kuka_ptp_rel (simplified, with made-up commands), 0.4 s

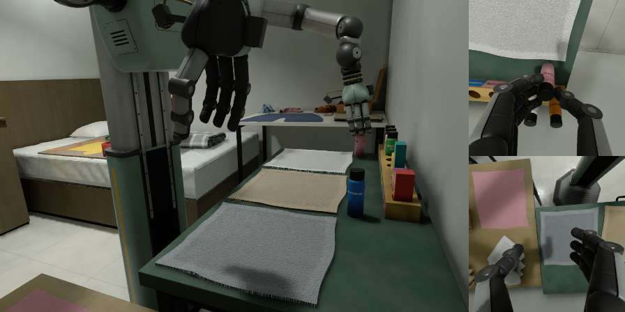R joints 122 42 -127 116 -77 27 51, 420 -263 1070, -25 -7 -97, -26 97 0, 78, tips 0 -49 145, 23 47 147, 0 47 147, -23 47 147. L joints 104 85 -123 119 -65 -16 46, 417 448 944, 19 5 -98, -26 97 -1, 22, tips 0 19 144, 23 -14 145, 0 -21 147, -23 -14 145. Torso joints 823. Base. Camera 696 -539 1121, -61 75 -25, 78 62 -5

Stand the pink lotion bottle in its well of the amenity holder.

R: GRIP(79.2)
L: PTP_REL {A1 4.44, A2 1.89, A3 5.84, A4 2.99, A5 -9.84, A6 4.01, A7 2.81}
L: GRIP(7.2)
L: SET_thumb({thumb_x 0.0, thumb_y -1.3, thumb_z -0.2})
L: SET_index({index_x 0.0, index_y 1.2, index_z 0.0})
L: SET_middle({middle_x 0.0, middle_y 1.1, middle_z -0.6})
L: SET_ring({ring_x 0.0, ring_y 1.2, ring_z 0.0})
